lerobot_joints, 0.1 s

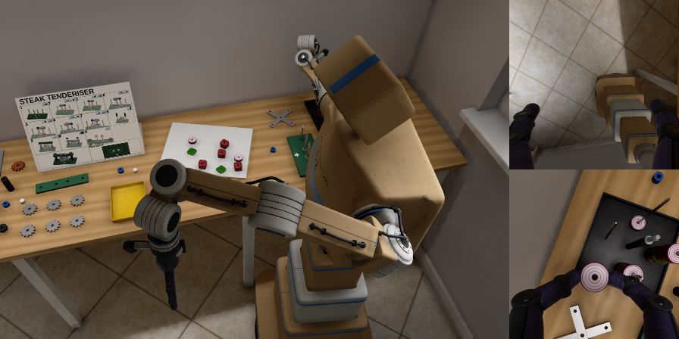R joints -22 34 69 84 41 -110 134, -47 -741 153, -30 -16 -94, -47 88 0, 30, tips 0 -23 146, 0 23 146. L joints 130 1 -147 48 -83 64 -151, 482 256 438, 0 0 -100, 0 -100 0, 126, tips 0 75 146, 0 -74 147. Torso joints 607. Base. Camera 347 701 1336, -6 -63 -77, -100 8 1
{"right_j1.pos": -22.0, "right_j2.pos": 34.1, "right_j3.pos": 69.2, "right_j4.pos": 83.5, "right_j5.pos": 41.5, "right_j6.pos": -110.1, "right_j7.pos": 134.0, "right_grip.pos": 23, "right_thumb_x.pos": 0.0, "right_thumb_y.pos": -22.7, "right_thumb_z.pos": 145.8, "right_index_x.pos": 0.0, "right_index_y.pos": 23.5, "right_index_z.pos": 146.2, "left_j1.pos": 129.9, "left_j2.pos": 1.0, "left_j3.pos": -147.0, "left_j4.pos": 48.0, "left_j5.pos": -83.4, "left_j6.pos": 64.5, "left_j7.pos": -150.9, "left_grip.pos": 100, "left_thumb_x.pos": 0.0, "left_thumb_y.pos": 74.5, "left_thumb_z.pos": 146.0, "left_index_x.pos": 0.0, "left_index_y.pos": -74.1, "left_index_z.pos": 146.5, "t1.pos": 607.5, "forward.pos": 0.0, "left.pos": 0.0, "turn_left.pos": 0.0}

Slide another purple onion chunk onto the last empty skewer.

{"right_j1.pos": -23.9, "right_j2.pos": 36.1, "right_j3.pos": 73.5, "right_j4.pos": 76.7, "right_j5.pos": 43.3, "right_j6.pos": -109.1, "right_j7.pos": 136.4, "right_grip.pos": 12, "right_thumb_x.pos": 0.0, "right_thumb_y.pos": -13.5, "right_thumb_z.pos": 142.8, "right_index_x.pos": 0.0, "right_index_y.pos": 9.6, "right_index_z.pos": 142.2, "left_j1.pos": 129.9, "left_j2.pos": 1.0, "left_j3.pos": -147.1, "left_j4.pos": 48.0, "left_j5.pos": -83.4, "left_j6.pos": 64.5, "left_j7.pos": -150.9, "left_grip.pos": 100, "left_thumb_x.pos": 0.0, "left_thumb_y.pos": 74.5, "left_thumb_z.pos": 146.0, "left_index_x.pos": 0.0, "left_index_y.pos": -74.1, "left_index_z.pos": 146.5, "t1.pos": 607.5, "forward.pos": 0.0, "left.pos": 0.0, "turn_left.pos": 0.0}
